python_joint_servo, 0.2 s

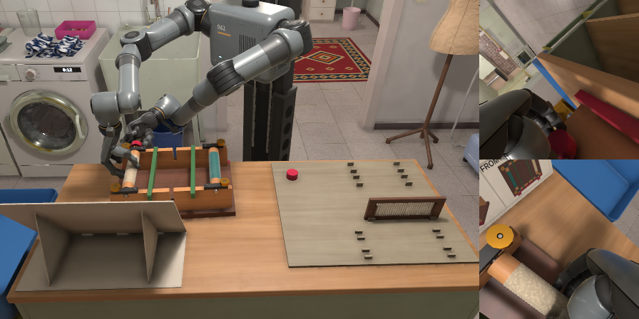R joints 76 26 -71 62 82 -84 97, 652 -15 96, -41 46 -79, 54 -58 -61, 31, tips 17 22 123, 26 70 126, 6 70 125, -14 43 56. L joints 84 2 -118 84 13 -96 36, 549 -103 90, 75 66 -5, -63 73 25, 34, tips 16 -21 123, 26 -72 125, 6 -72 124, -14 -43 55. Torso joints 706. Base. Camera 1204 821 839, -64 -48 -60, -60 80 1
right.servo_j([1.329, 0.457, -1.245, 1.081, 1.431, -1.466, 1.692])
right.gripper.move(0.031)
right.move_thumb(0.017, 0.022, 0.123)
right.move_index(0.026, 0.070, 0.126)
right.move_middle(0.006, 0.070, 0.125)
right.move_ring(-0.014, 0.043, 0.056)
left.servo_j([1.474, 0.034, -2.053, 1.465, 0.235, -1.670, 0.630])
left.gripper.move(0.034)
left.move_thumb(0.016, -0.021, 0.123)
left.move_index(0.026, -0.072, 0.125)
left.move_middle(0.006, -0.072, 0.124)
left.move_ring(-0.014, -0.043, 0.055)
torso.move(0.706)
base.move(0.000, 0.000, 0.000)

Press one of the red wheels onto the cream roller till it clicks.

right.servo_j([1.329, 0.456, -1.245, 1.079, 1.431, -1.466, 1.692])
right.gripper.move(0.043)
right.move_thumb(0.017, 0.014, 0.123)
right.move_index(0.027, 0.078, 0.125)
right.move_middle(0.006, 0.079, 0.125)
right.move_ring(-0.014, 0.042, 0.060)
left.servo_j([1.474, 0.035, -2.053, 1.465, 0.235, -1.668, 0.630])
left.gripper.move(0.047)
left.move_thumb(0.016, -0.012, 0.123)
left.move_index(0.027, -0.080, 0.125)
left.move_middle(0.006, -0.081, 0.124)
left.move_ring(-0.014, -0.041, 0.059)
